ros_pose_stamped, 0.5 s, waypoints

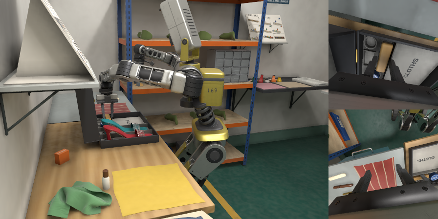R 336 -332 181, 9 4 -100, -30 95 1, 70. L 473 -75 48, -3 11 -99, -95 -31 0, 35. Base. Camera 172 1336 531, -1 -95 -30, -100 0 2
right_pose: {position: {x: 0.3358, y: -0.3322, z: 0.1813}, orientation: {x: -0.151, y: 0.987, z: 0.010, w: 0.049}}
right_gripper: {position: 0.0700}
left_pose: {position: {x: 0.4727, y: -0.0749, z: 0.0481}, orientation: {x: -0.808, y: 0.587, z: 0.046, w: 0.033}}
left_gripper: {position: 0.0349}
base: {forward: 0.0000, left: 0.0000, turn_left: 0.000}

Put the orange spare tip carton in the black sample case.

right_pose: {position: {x: 0.3356, y: -0.3321, z: 0.1814}, orientation: {x: -0.151, y: 0.987, z: 0.010, w: 0.049}}
left_pose: {position: {x: 0.4406, y: -0.0068, z: 0.1053}, orientation: {x: -0.867, y: 0.495, z: 0.044, w: 0.027}}
left_gripper: {position: 0.0487}
base: {forward: -0.0001, left: 0.0000, turn_left: 0.000}
